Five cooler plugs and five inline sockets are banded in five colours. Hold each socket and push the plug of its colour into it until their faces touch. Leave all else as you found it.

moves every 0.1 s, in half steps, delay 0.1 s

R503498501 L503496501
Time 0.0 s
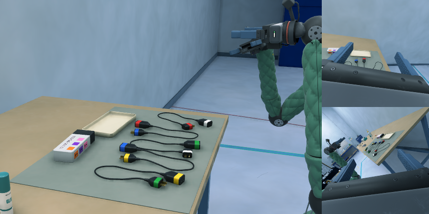C516 R593555678432507427436543564110e675662755 L556522529414507551551499586110e628640493

L503498501
hold
Re511498496 Le506504509
Re517496493 Le510502513
Re523494493 Le510502515
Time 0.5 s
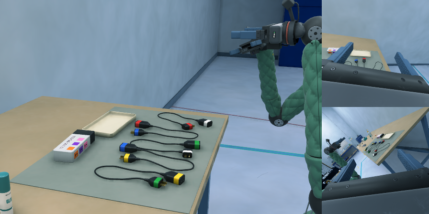C516 R593555678432507427436543564110e675662755 L556522529414507551551499586110e628640493

Re525496492 Le511504517
R503500501e527492492 Le514502518
Re531490492 Le517502521
Re533488491 Le520500522
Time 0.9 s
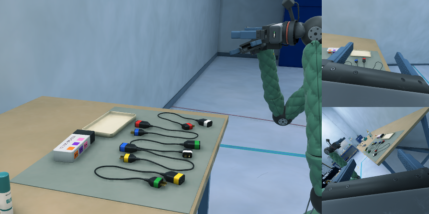C516 R593555678432507427436543564110e681660754 L556522529414507551551499586110e631640496

Re537484490 Le521500526
Re541482490 Le524498527
Re541480490 Le524498529
Re541480490 Le526496528
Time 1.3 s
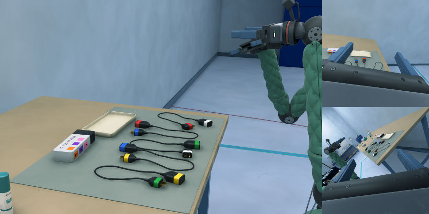C516 R593555678432507427436543564110e689656753 L556522529414507551551499586110e635639501

Re541478490 L503498501e526494528
Re539476491 Le528494528
Re539476491 Le528492528
Re537474490 Le526492528
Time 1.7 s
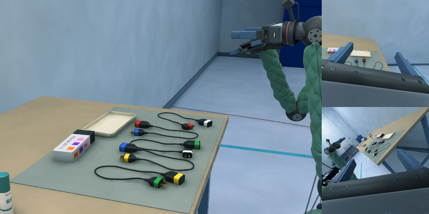C516 R593555678432507427436543564110e698651751 L556522529414507551551499586110e640637507

Re537474490 Le526490528
Re537472490 Le529488530
Re536470492 Le528488528
Re531472492 Le527488526
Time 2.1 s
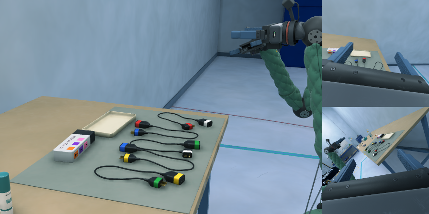C516 R593555678432507427436543564110e707646749 L556522529414507551551499586110e646635513

Re525476492 Le521488522
Re521478494 L503496501e518488519
R503496501e517480495 Le515490516
Re514482497 Le514490514
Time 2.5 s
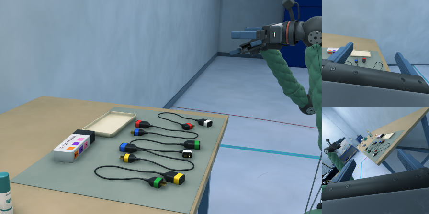C516 R593555678432507427436543564110e714640748 L556522529414507551551499586110e652632518

hold
Re504490499 L503494501e505494507
R503496501 L503494501e502496506
hold
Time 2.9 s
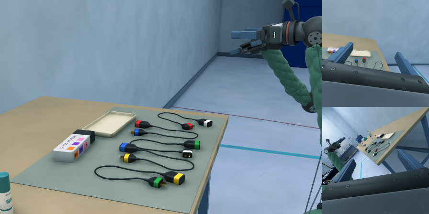C516 R593555678432507427436543564110e717638747 L556522529414507551551499586110e654631520

hold
hold
hold
R485504484499496496500 L496520517503504490460
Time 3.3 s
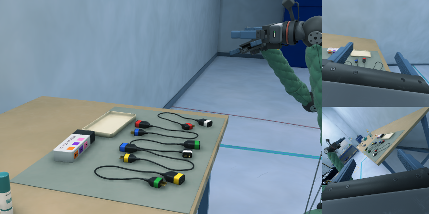C516 R593555678432507427436543564110e717637747 L556522529414507551551499586110e654630520

R465510465496492491500 L487546533505506479460
R446516446493488483500 L477570546507506463460
R438520436491486478500 L471584552507506452460e506492483
R434522429490482474500 L472590554504500445472e500484472
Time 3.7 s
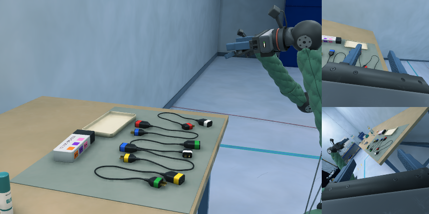C516 R584558669438511422437551558110e708637744 L552534536419522555553485584070e657631519

R434522431490482474500 L475588551499494442500e492478462
R439520434489480472500 L480582547494486442500e484472459
R442518435489480472500 L481578544490478446500e475468463
R443518437489480472500 L479574540487470449500e472462457
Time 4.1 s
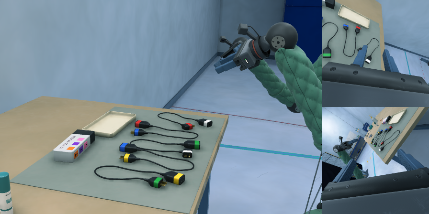C516 R569563654452515413442568544110e690634736 L545554547432554549536466587042e656627513

R447518441491480471500 L480572536482464455500e477444430
R447516441491480471500 L479570534480460461500e474422407
R447514441489480472500 L480570531478456466500e464414413
R448514443489480472500 L477570528475454475500e450406423
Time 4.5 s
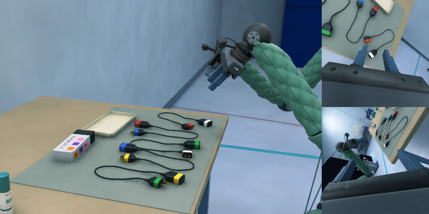C516 R557568640470517406452583530110e674630727 L540570554443579523500472596042e651615499

R448516445491482471500 L475568529473452481500e437396428
R448516443491482471500 L475570525475454486500e431402450
R445514442489480472500 L476564520479462491500e435426476
R444514438489480472500 L480554514483470496500e446452493
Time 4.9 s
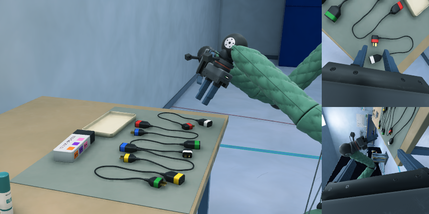C516 R545572628488514402468593517110e660624717 L534587560453587489464493593042e639594484

R440514435489480472500 L483540511487478499500e456468502
R438516434490482474500 L492520507494488500500e475484503
R438516434492482475500 Le491498504
R444514438493486477500
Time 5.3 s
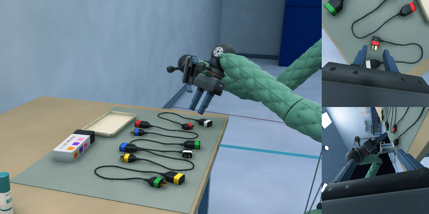C516 R531577613505506400486599505110e646615703 L531595561457587475451500587042e631586483

R450512449493490483500 L505494502
R458510459495492487500
R469504469496494491500 L503496501
R485502484
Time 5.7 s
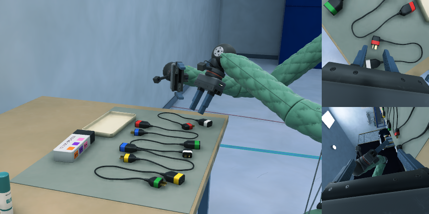C516 R520580602514500401499600500110e634603692 L531595561456587476451500587042e631586483

hold
hold
hold
hold
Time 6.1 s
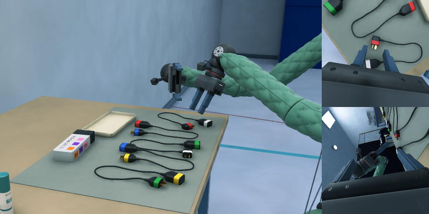C516 R519580601515500401500600500110e632601690 L531594561456587476451500587042e631586483

hold
R503494501 L503496501
R503492503 L504494500
hold
hold
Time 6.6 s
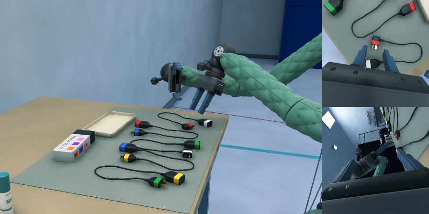C516 R519580601514500401500600500110e632601690 L531594561456587476451500587042e631586482

hold
L492516497e497488493
L484536493e495470483
L480544488e494464479
L480542488e493470483
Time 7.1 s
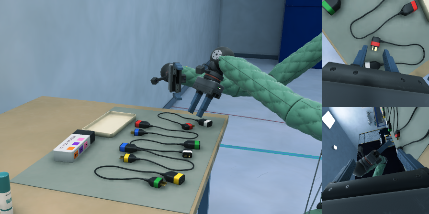C516 R519580601514500401500600500110e632601690 L529599561456587476451500587042e630582480

L483536490e497486493
L489524494501500502460e499502503
L495512498501500502460
L500502500500500500460
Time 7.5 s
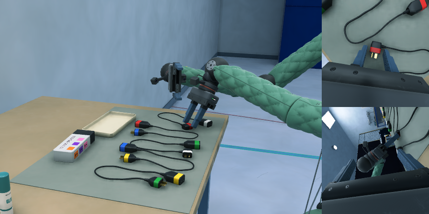C516 R519580601514500401500600500110e632601690 L525606558456587475451500587042e630578477

L503496501500500500468
L503498501
hold
hold
hold
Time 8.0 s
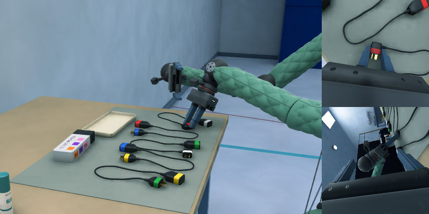C516 R519580601514500401500600500110e632601690 L525608558456586476451500587027e630578477

hold
R503496501500500500460 L503476501
R503496501500500500460 L501454504500502500500
R504494500500500500460 L500444506500512500500
R505494502500500500460 L502442510500524500500
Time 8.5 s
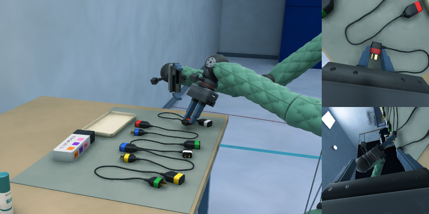C516 R519580601514500401500600500107e632601690 L524603558456586476452500588027e629577477

R503496503500500500460 L502446516500538500500
R503498501500500500465 L501450525500548500500
L499456530500554500500
R503496501 L501458534500556500500
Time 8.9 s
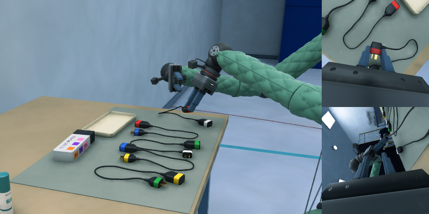C516 R519580601514500401500600500034e632601690 L524592562451587490481500598027e629568472

L503464540503556501500
L502468542503556501500
L503472546500556500500
R504496499e487484501 L503474546500550500500
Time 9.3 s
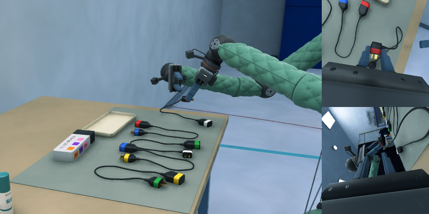C516 R519580601514500401500600500034e632601690 L524585571451586511523500597027e629560469

R506496483e484480504 L504478543500542500500
R508498467500498500500e480476499 L505480539501534502500
R508498460e482478488 L505482535501522502500
R508496465e487482477 L504482531502512499500
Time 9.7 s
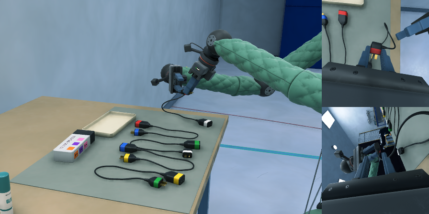C516 R520580596515500401500600500034e630599692 L524581579456586524549501587027e627560470

R506496478 L502488523
hold
hold
hold
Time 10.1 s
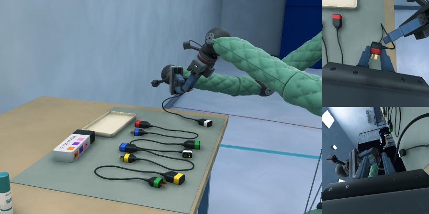C516 R520580592515500401500600500034e630598690 L524580583457586527552500585027e624562473

hold
R506496478
R509498458e485482478
R510498453e482476486
R507498469500500500466e485478489 L503494501
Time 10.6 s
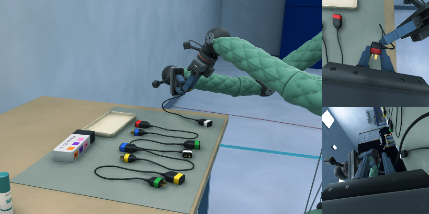C516 R521580588516500401500600500034e629598688 L524580583457586527552500585027e624562473

R506496483
hold
hold
R504498500
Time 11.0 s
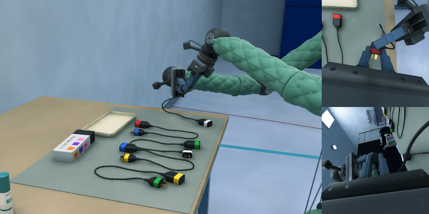C516 R521580583516500401500600500017e628596688 L524580583457587526552500585027e624562473

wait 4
L503494503501500502515
hold
hold
L503496501
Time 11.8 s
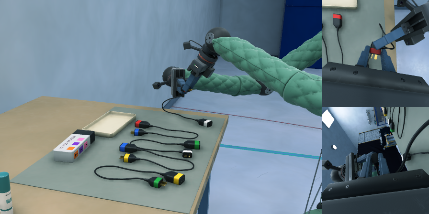C516 R522580583516500401500600500017e629597688 L524580583457586526552500585041e624562473

R503496501
hold
hold
L515474483
L520456462500500500503
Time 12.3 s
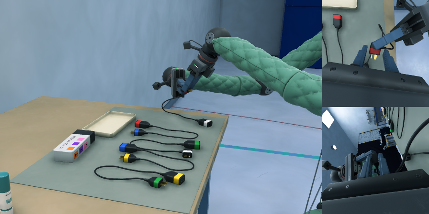C516 R521580583516500401500600500017e629597688 L524579583457586527552500585042e624562473

L488464438497498497500
L449488425495494493500
R501498502 L423512429494492490500
L414526439492492486500
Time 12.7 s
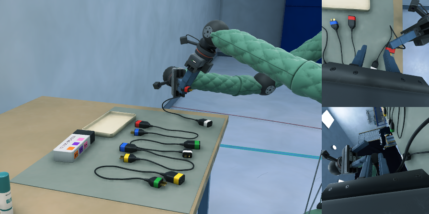C516 R522580583516500401500600500017e629597688 L519574569459588524550500587045e627553468

L410530456492490486500
L408530468492490486500
L408532485492490486500
L407534498491490488500
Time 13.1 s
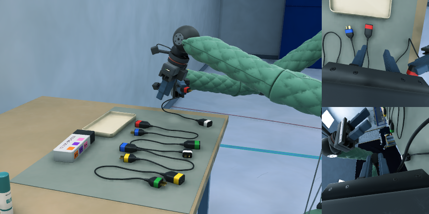C516 R521580583516500401501600500017e628596688 L498582560469593517544499590045e617560477

L416534510492492490500
L429536515493492492500e436536588
L443532518496494495500
R504496500 L457528517497496497500
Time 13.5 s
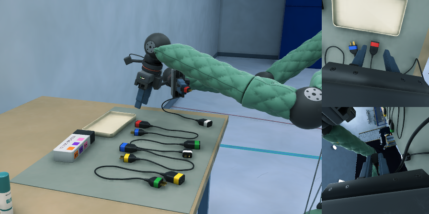C516 R521580583516500401500600500017e629597688 L481591561476596511538499592045e603567493

L478512509
hold
hold
hold
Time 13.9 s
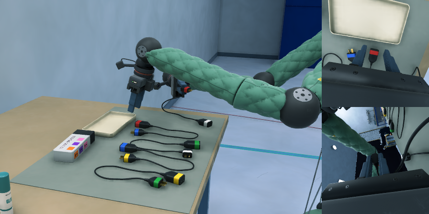C516 R522580583516500401500600500017e629597688 L476594562477597510537500593045e599569499

R503496501
L503498503
L514506499
L535518491
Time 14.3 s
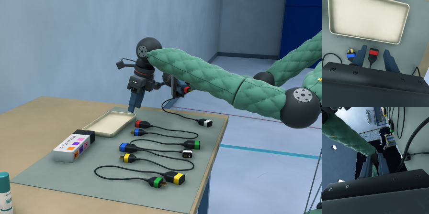C516 R521580583516500401500600500017e629597688 L476594563476597510537500593045e599569500

L545534484
L544546485499502503500
L531550492
L510540498
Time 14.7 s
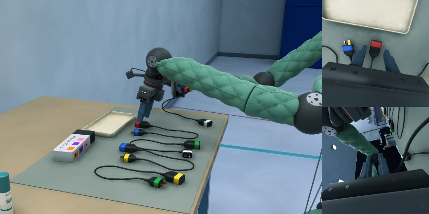C516 R522580583516500401500600500017e629597688 L485603560475596509538501593045e606570493

L499526503500500500460
L500510504500500500460
L503500501500500500460
L503496501500500500470
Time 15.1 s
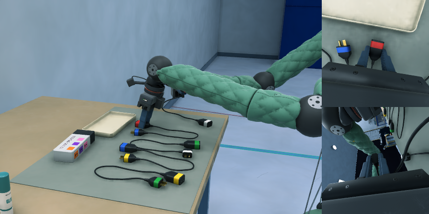C516 R521580583516500401500600500017e629597688 L485608560475596509538501593029e607572492

hold
L503496501
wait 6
L503494501
hold
hold
hold
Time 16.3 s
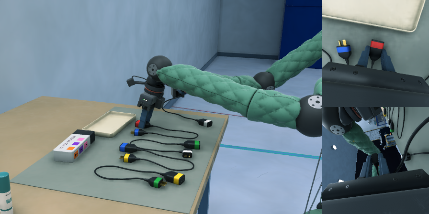C516 R521580583516500401500600500017e629597688 L485608560476597509538501593029e607572492

R510496503502500516500 L505472502
R514498503501502534500 L508450503500502500500
R517498506501500547500 L510444505500512500500
R519498505502500555500 L509448507500526500500
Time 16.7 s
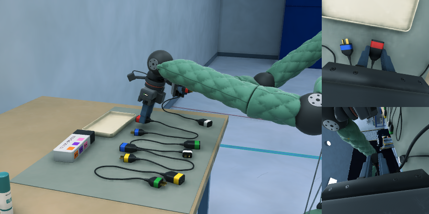C516 R523580583515503401484599500017e629598689 L485602560476597510539501592029e607570492

R517498504502500559500 L513454510500542500500
R515500505502500559500 L518456512500554500500e490492506
R515498505502500559500 L522460513500558500500
R514496503501500558500 L526466516500558500500
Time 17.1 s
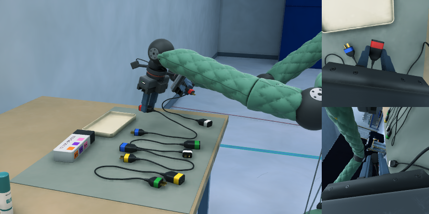C516 R526581584512510401448585502017e631600693 L488594562479597516563501577029e606566490

R512498504501500558500e504508494 L528470517500560500500
R513498506501500558500 L530476516499558498500
R513498506501500558500 L530478516499558498500
R510496505502500559500 L530480516500560500500
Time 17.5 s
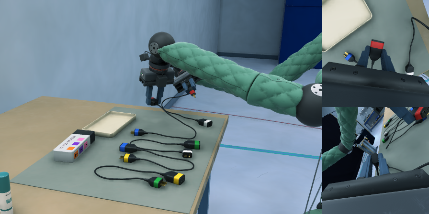C516 R528581585506515401414551503017e634604695 L494588566489597523592501538029e605563489

R512496502502500559500 L532482515502560499500
R512498504502498559500 L534482515502558499500
R510498505501498558500e510510494 L532484515500558500500
R510496505500500556500e514514492 L532486515500558500500
